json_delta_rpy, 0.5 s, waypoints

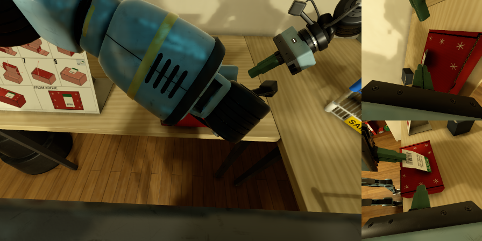R 570 -193 962, 1 69 -72, 100 0 1, 0. L 525 -74 959, 87 -1 -50, -50 0 -87, 0. Base. Head 2 56. Camera 204 3 1241, 56 2 -83, 4 -100 0

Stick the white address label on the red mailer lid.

{"right": {"position": {"x": -0.1, "y": 0.0, "z": 0.1}}, "left": {"position": {"x": -19.4, "y": -1.5, "z": -46.4}, "rotation": {"roll": 0.0, "pitch": -2.9, "yaw": -0.2}}, "base": {"forward": 0.1, "left": 0.0, "turn_left": 0.0}}
